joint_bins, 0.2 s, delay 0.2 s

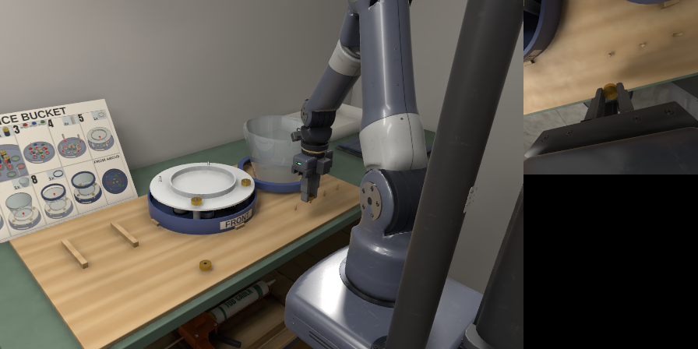R joints 27 31 110 0 39 -28, 373 -158 86, 0 0 -100, 2 -100 0, 24. Torso joints 549. Base. Camera -206 607 583, 64 -64 -42, -69 -72 4

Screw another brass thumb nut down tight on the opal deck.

115 140 103 130 141 116 0 128 128 128 128
